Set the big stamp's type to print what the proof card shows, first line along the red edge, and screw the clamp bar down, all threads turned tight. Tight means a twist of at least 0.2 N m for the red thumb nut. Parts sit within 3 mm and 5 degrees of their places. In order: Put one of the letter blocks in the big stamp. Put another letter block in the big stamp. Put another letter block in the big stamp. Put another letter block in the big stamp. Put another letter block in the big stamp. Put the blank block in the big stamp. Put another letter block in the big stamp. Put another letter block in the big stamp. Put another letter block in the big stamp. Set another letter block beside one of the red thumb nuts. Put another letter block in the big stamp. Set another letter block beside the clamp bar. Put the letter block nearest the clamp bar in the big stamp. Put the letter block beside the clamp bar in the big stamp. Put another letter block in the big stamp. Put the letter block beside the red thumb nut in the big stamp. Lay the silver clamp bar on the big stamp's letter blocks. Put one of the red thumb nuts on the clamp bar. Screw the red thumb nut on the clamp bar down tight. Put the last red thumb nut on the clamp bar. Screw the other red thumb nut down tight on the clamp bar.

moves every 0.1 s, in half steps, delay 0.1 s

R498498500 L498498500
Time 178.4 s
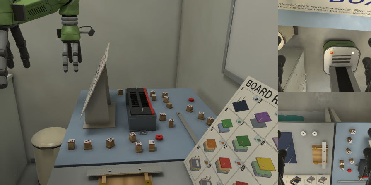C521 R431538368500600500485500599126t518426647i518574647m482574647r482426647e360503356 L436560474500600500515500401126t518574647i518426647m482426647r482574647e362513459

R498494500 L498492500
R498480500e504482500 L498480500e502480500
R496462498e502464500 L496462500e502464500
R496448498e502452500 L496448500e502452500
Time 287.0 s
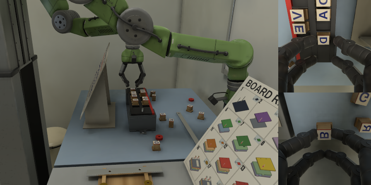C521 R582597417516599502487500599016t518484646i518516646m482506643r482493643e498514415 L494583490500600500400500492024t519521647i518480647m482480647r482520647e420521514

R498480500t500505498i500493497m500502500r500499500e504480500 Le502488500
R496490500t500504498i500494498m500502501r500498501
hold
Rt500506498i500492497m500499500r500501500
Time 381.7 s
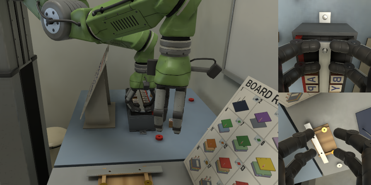C521 R519563361500600500477500403028t518478647i518521647m482522647r482478647e455513403 L505594442500600500401500489011t519514630i518486630m482486630r482514630e447521493

L498500502500500500500
hold
hold
Lt499490494i501518489m501518489r501480487
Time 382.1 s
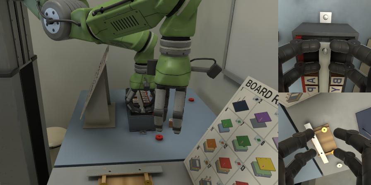C521 R519563361500600500477500403028t518478647i518521647m482522647r482478647e455513403 L505595442500600500401500488011t519514630i518486630m482486630r482514630e448521493

Lt500496498i500507497m500507497r500492496
Lt500501500i500499500m500500501r500500501
Lt500502500m500499500r500501500
Lt500502500i500498500m500498500r500502500
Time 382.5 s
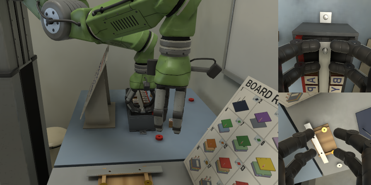C521 R519563361500600500477500403028t518478647i518521647m482522647r482478647e455513403 L505595442500600500401500488014t519516630i518485631m482485631r482515631e448521493

Lt500503500i500498500m500498499r500502499
Lt500505500i500494500m500494500r500506500
Lm500494500
Lm500496500
hold
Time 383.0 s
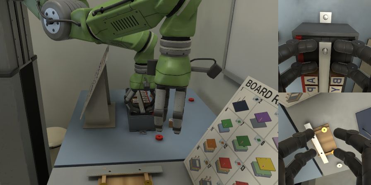C521 R519563361500600500477500403028t518478647i518521647m482522647r482478647e455513403 L505595442500600500401500488023t519520630i518481631m482481631r482520631e448521493

hold
Lt500500501
L498498500
L498492500
L498484502
L498474502
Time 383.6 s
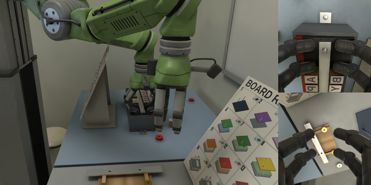C521 R519563361500600500477500403028t518478647i518521647m482522647r482478647e455513403 L505593442500600500401500488026t519521631i518479631m482479631r482521631e447521493

L498462502
L498452502
L498452502
L498468502
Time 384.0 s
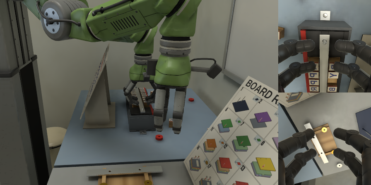C521 R519563361500600500477500403028t518478647i518521647m482522647r482478647e455513403 L505585442500600500401500488026t519521631i518479631m482479631r482521631e447519493

L498488502
hold
hold
hold
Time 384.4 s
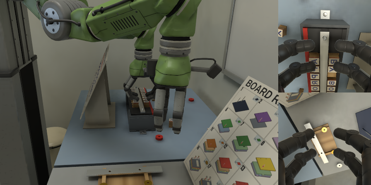C521 R519563361500600500477500403028t518478647i518521647m482522647r482478647e455513403 L505583442500600500401500488026t519521631i518479631m482479631r482521631e447518493

Lt500506506i500494506m500494506r500506506
Lt500520513i500478515m500478515r500522515
Lt500538516i500459516m500459516r500540516
Lt500540510i500456509m500456509r500544509
Li500470501m500470501r500530501
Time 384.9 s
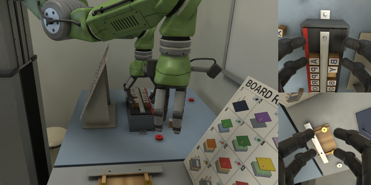C521 R519563361500600500477500403028t518478647i518521647m482522647r482478647e455513403 L505583442500600500401500488086t519551648i518448648m482448648r482552648e447518493

Lt499516498i500486498m500486498r500514498
hold
hold
L517500521500498498500t500496500i500502500m500503500r500498500
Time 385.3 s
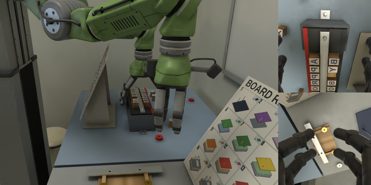C521 R519563361500600500477500403028t518478647i518521647m482522647r482478647e455513403 L505583442500600500401500488126t518572647i518427647m482427647r482573647e447518493

L538502546500494498500t500489500i500508500m500508500r500492500
L559502569498488500500t500488500i500512500m500512500r500489500
L572504583500484500500t500491499i500511499m500511499r500490499
L578504592500480500500t500494499i500511499m500511499r500490499
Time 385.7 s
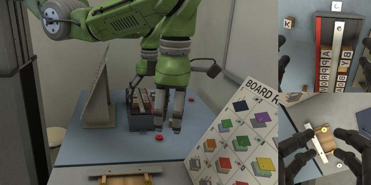C521 R519563361500600500477500403028t518478647i518521647m482522647r482478647e455513403 L514584452500600500402500482109t518562647i518437647m482437647r482564647e451518496

L580504594500478500500t500495500i500511500m500511500r500490500
L580504594500476498500t500495500i500512500m500513500r500488500e547498516
L580502594502476498500t500494500i500513500m500513500r500488500e551496516
L580502592502476498500t500493500i500512500m500512500r500489500
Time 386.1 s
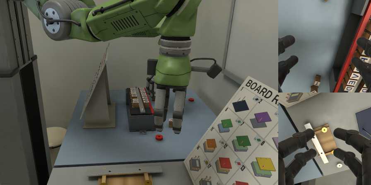C521 R519563361500600500477500403028t518478647i518521647m482522647r482478647e455514403 L531585471500600499406500467088t518555646i518451647m482452646r482550647e461517499

L582502592500476498500t500492500i500512500m500512500r500488500
L582502594500476498500t500491500i500512500m500512500r500488500
L580502594502478498500t500491500i500512500m500512500r500488500
L578502590502480498500t500491500i500512500m500512500r500488500
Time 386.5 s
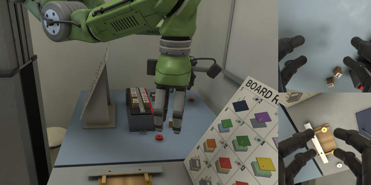C521 R519563361500600500477500403028t518478647i518521647m482522647r482478647e455514403 L548586490499600500413499451062t518544646i518466647m482466646r482536647e475512504

L574502583500482498500t500489500i500512500m500512500r500488500
L561500569500488496500t500488500i500511500m500510500r500488500
L544500550500492496500t500488500i500505500m500505500r500494500
L521500527t500488500i500504500m500504500r500494500
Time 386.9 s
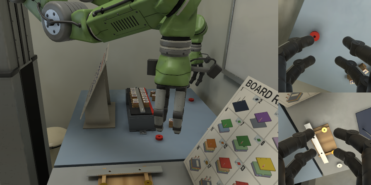C521 R519563361500600500477500403028t518478647i518521647m482522647r482478647e455514403 L562587505499600499418499442038t518532647i518478647m482478647r482524647e487506509

Lt500497500r500497500
Lt500494498i500513496m500513496r500486496
Lt500498500i500501500m500501500r500499500
Lt500496501m500498501
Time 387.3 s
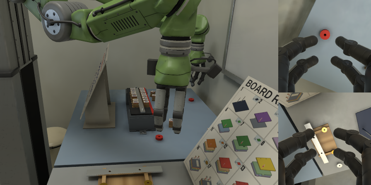C521 R519563361500600500477500403028t518478647i518521647m482522647r482478647e455514403 L565587508500600500419500441019t518521646i518487645m482487645r482513645e490504510

Lt500497501m500494502
R498502502 L498502502t500495498i500507497m500507497r500492497
R498516502e502514500 L498516502t500499500i500499500m500499500r500501500e506514498
R498532502e502532500 L496534500e504532498
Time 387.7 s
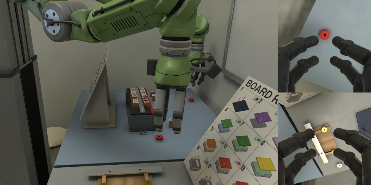C521 R519563361500600500477500403028t518478647i518521647m482522647r482478647e454515403 L565587508501600500419500441014t518517646i518486645m482487645r482513645e490505510

R498548502e502548498 L496548500e504548498
R498552500e502552498 L498550500e506548500
R498552500e502550500 L498550502e506546500
R498544500e502546498 L498544502e504546500
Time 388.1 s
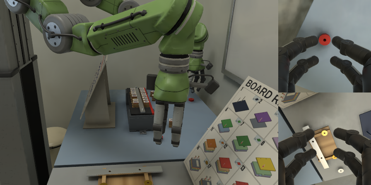C521 R519574361500600500477500403028t518478647i518521647m482522647r482478647e454525403 L565598508500600500419500441020t518518647i518482646m482483646r482518646e490515510

R498528502e502536498 L498530502e502538500
R498510502 Le502518500
hold
hold
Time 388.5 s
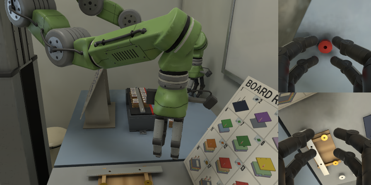C521 R519579361500600500477500403028t518478647i518521647m482522647r482478647e455530403 L565603508501600500419500441020t518518647i518482646m482483646r482518647e490520510

hold
hold
L496512502500498502500
L494524502
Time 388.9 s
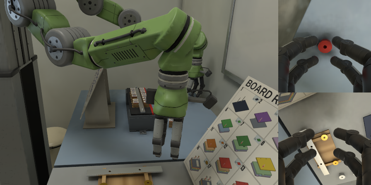C521 R519579361500600500477500403028t518478647i518521647m482522647r482478647e455530403 L565603508501600500419500441020t518518647i518482646m482483646r482518647e490519510

L494524502
L496518502
hold
hold
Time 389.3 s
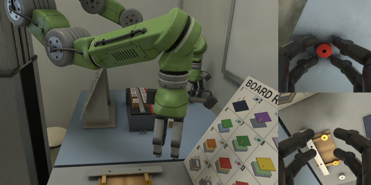C521 R519579361500600500477500403028t518478647i518521647m482522647r482478647e455530403 L564608508499600500420499440020t518518647i518482646m482483646r482518646e492519510

hold
hold
Lt500495500i500504500m500504500r500495500
hold
Lt500495500i500504500m500504500r500495500
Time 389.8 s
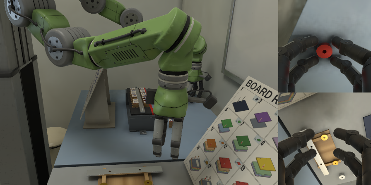C521 R519579361500600500477500403028t518478647i518521647m482522647r482478647e455530403 L564608508500600500420500440016t518516647i518484646m482484646r482516647e492519510

Lt500495500i500504500m500504500r500495500
Lt500495500i500504500m500504500r500495500
L498502502502500500500t500495500i500504500m500505500r500495500
Lt500495500i500504500m500505500r500495500
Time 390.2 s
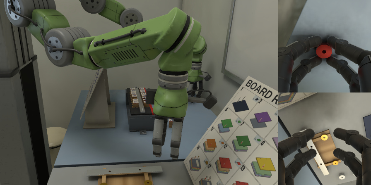C521 R519579361500600500477500403028t518478647i518521647m482522647r482478647e455530403 L564608508500600500420500440004t518509647i518489646m482490646r482509647e492519510

Lt500495500i500504500m500505500r500495500
Li500505500m500505500
Lt500501500i500505500m500499500
L496502502t500497498i500505497m500505497r500494497
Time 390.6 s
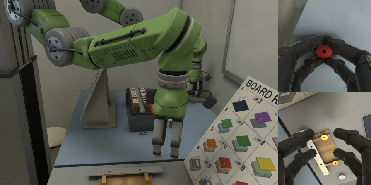C521 R519579361500600500477500403028t518478647i518521647m482522647r482478647e455530403 L564608508500600500420500440000t518506647i518492647m482493647r482507647e492518510

Lt500492496i500509495m500510495r500490495
Lr500490495
Lt500493497
hold
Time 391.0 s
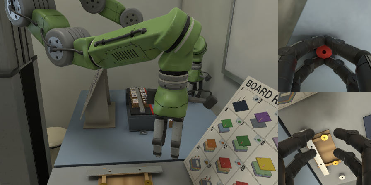C521 R519579361500600500477500403028t518478647i518521647m482522647r482478647e455530403 L564608508500600500420500440000t518505646i518493646m482493646r482505646e492519510

hold
R498494502 L498496502
R498482502e502482500 L498482502e500484500
R498464502e502466500 L498464502e498470500
R496450502e502456498 L498448500e498460500
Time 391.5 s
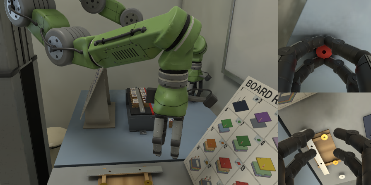C521 R519576361500600500477500403028t518478647i518521647m482522647r482478647e455526403 L565606508499600501420500440000t519505646i518493646m482493646r482505646e491516510

R494450502e502456498 L494448500e498458500
R496452500e504456498 L496450500e500454500
R498458500e504458498 L496458502e504452500
R500470502e502462500 L498468502e508452500
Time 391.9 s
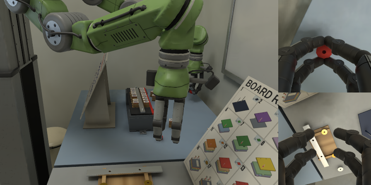C521 R518567361500600500477500403028t518478647i518521647m482522647r482478647e455519403 L564597508500600501420500440000t519505646i518493646m482493646r482505646e491510510

R500486502 Le508466500
R498496502
hold
hold
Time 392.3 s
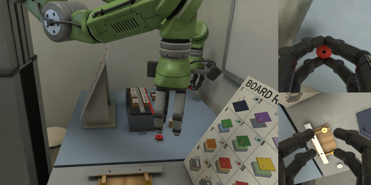C521 R519564362500600500477500403028t518478647i518521647m482522647r482478647e454514403 L564593508499600501420500440000t519505646i518493646m482493646r482505646e492504510

hold
L494484502
L486472499500496500500
L456468494500484500500e440544499
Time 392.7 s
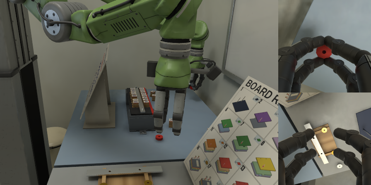C521 R519564361500600500477500403028t518478647i518521647m482522647r482478647e454514403 L564591508500600501420500440000t519505646i518493646m482493646r482505646e490505510

L418470488500470500500
L386476487500454500500
L373480484498444500500
L367486484498438502500
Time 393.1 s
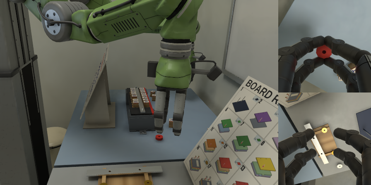C521 R519564361500600500477500403028t518478647i518521647m482522647r482478647e454514403 L547585506501600501437501422000t519505646i518493646m482493646r482505646e466518510

L369488482500434502500
L371488482500432502500
L371488482498434502500
L371492482498442504500
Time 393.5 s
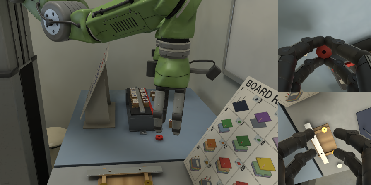C521 R518564361500600500477500403028t518478647i518521647m482522647r482478647e455514403 L524583503502600500473501404000t519505646i518493646m482493646r482505646e446520510

L381498485500450504500
L412510490500466502500
L450522494500480502500
L478520497
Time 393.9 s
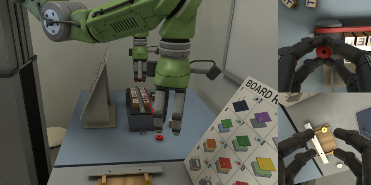C521 R518564361500600500477500403028t518478647i518521647m482522647r482478647e455514403 L499583499502600500509500400000t519505646i518493646m482493646r482505646e422519512

hold
hold
L498500502
hold
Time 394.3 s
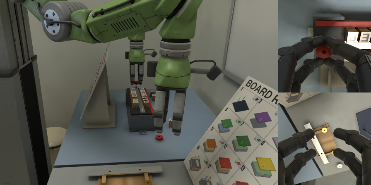C521 R519564362500600500477500403028t518478647i518521647m482522647r482478647e455514403 L498585499500600500511500401000t519505646i518493646m482493646r482505646e422519513

L498506502e500508500
Re500502500 L498512500e502512500
L500516500
L500512500
